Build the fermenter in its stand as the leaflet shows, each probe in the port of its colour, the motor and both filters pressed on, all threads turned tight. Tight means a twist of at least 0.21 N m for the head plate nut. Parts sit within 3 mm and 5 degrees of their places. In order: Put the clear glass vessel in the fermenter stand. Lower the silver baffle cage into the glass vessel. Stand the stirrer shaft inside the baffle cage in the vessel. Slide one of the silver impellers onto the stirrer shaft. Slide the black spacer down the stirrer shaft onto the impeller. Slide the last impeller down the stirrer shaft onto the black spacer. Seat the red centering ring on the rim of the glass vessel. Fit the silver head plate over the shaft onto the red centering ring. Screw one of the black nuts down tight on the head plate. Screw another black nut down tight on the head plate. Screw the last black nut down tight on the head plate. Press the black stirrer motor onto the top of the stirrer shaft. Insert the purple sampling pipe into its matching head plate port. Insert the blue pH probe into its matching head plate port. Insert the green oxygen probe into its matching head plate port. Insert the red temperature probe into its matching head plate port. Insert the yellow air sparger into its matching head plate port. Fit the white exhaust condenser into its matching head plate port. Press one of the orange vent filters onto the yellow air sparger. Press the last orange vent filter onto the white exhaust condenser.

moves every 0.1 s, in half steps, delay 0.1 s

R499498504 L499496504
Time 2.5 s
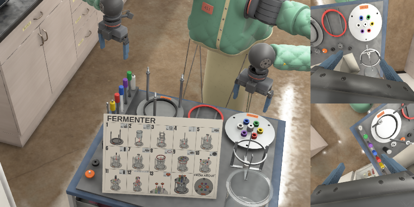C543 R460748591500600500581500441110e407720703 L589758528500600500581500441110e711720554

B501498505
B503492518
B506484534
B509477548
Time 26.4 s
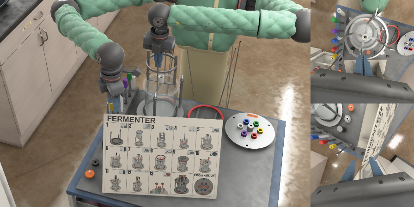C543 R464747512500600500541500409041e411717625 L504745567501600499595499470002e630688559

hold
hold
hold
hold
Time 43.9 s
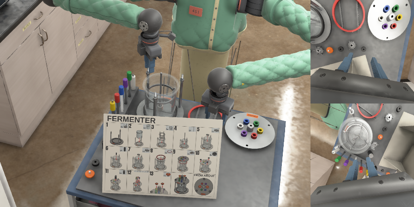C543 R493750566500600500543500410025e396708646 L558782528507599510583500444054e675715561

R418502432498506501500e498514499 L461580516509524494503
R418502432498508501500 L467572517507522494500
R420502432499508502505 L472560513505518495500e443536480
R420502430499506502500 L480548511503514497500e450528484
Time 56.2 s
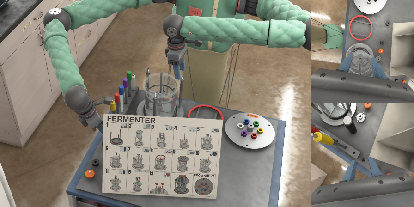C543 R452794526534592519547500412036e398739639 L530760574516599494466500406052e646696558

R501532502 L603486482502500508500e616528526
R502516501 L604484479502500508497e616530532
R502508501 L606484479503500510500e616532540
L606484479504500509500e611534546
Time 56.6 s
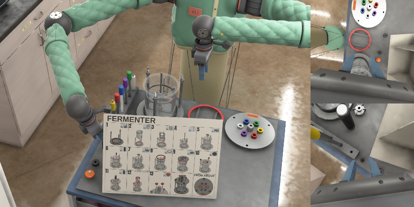C543 R451803526535592518547500412036e398743639 L556757568508600497466500406044e681702567

L600484480504500507500e599532547
L591486483502500506497e586530546
R501498502 L573488487502500506500e568526540
L554490492501500504500e547520529
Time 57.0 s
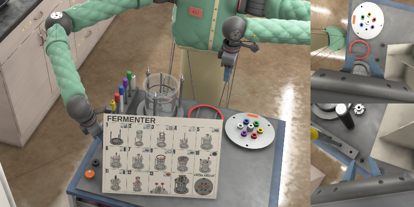C543 R452803526534592518547500412036e398743639 L575755564503600499466500406041e699706576

L538492494501500502500
L522496496
L510498499
L504496501
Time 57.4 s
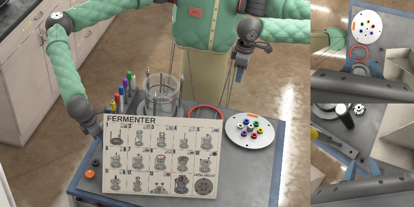C543 R452803526534592518547500412036e398744638 L584754561500600500466500406041e708709582

hold
hold
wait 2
L499498504
R497498503
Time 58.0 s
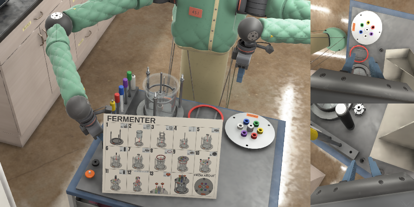C543 R452803526534592518547500412036e398744638 L584753561501600500466500406041e708709582

L499498502
hold
hold
R501508502
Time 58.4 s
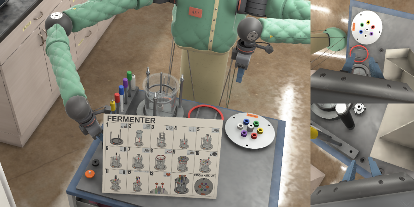C543 R451803526534592518547500412036e398744639 L584754561501600500466500406041e708709582

R499520504
R499530504e513514486
R499532502
R501528502
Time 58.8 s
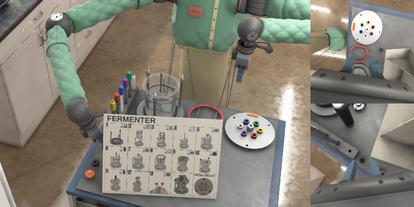C543 R451809526534592518547500412036e398745639 L584753561501600500466500406041e708709582

R501522504
R501506502 L501494502501500502500
hold
R501496502498500501464
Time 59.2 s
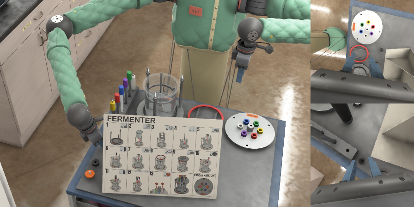C543 R451813526535592518547500412036e398747638 L584753561500600500466500406041e708708582

hold
L499498502
hold
hold
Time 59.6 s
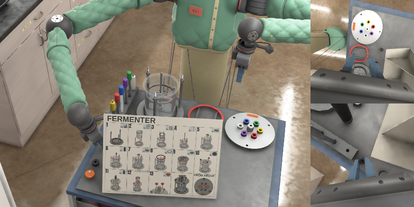C543 R451813526534592518547500412017e398747639 L584754561500600500466500406041e708708582

hold
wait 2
R501480504
R501458504
R501432502
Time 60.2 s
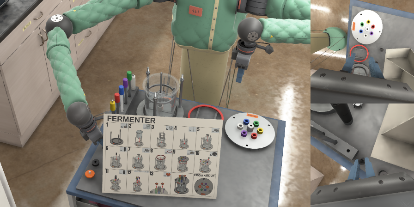C543 R451809526534592518547500411017e398745639 L584754561500600500466500406041e708708582

R501412502
R501396502e510464483
R501392504e510456483
R501396504
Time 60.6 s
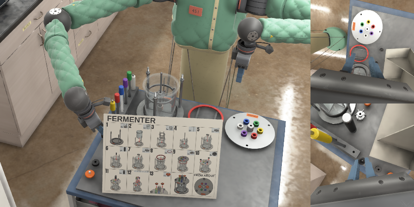C543 R451791526534592518547499411017e397739639 L584753561500600500466500406041e708708582

R501392504
R506396509
R517398516
R537424538e503474497
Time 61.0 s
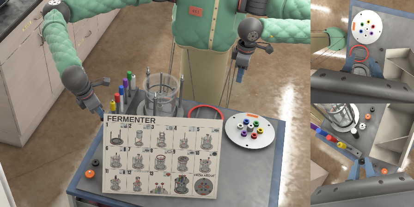C543 R452768527534592517547499412017e397730639 L584753561500600500466500406041e708709582

R556444558e497478505
R567458567e493488512
R572468570e496492507
R574472570
